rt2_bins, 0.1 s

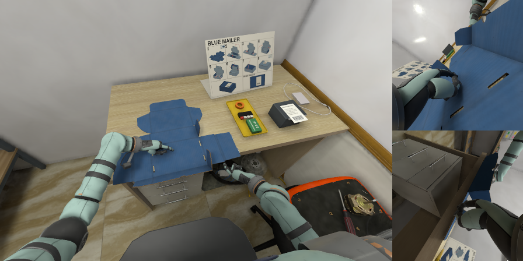R 361 -259 12, 82 -34 -46, 38 93 -1, 0, tips 27 66 79, 24 92 102, 5 34 53. L 488 53 -6, 4 -27 -96, -16 95 -27, 0, tips 28 -66 79, 24 -92 102, 5 -33 54. Base. Head -12 47. Camera 120 -17 620, 59 -14 -80, -21 -98 2

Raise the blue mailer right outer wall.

0 134 128 124 127 126 128 255 128 128 128 128 128 128 128 128 128 128 128 128 128 128 128 255 128 128 128 128 128 128 128 128 128 128 128 128 128 128
